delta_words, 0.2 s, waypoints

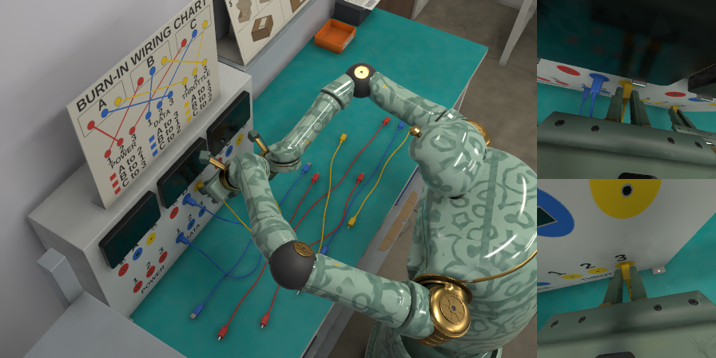R -70 1285 1040, -55 75 36, 54 0 84, 14. L -157 1169 896, -56 75 35, 53 0 85, 14. Base. Camera 1369, 0 78 62, 100 0 0

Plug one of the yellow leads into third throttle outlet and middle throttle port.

R right 1 down 3 tipaway 0 open 11 L down 3 near 1 tipleft 1 open 11 B501500499
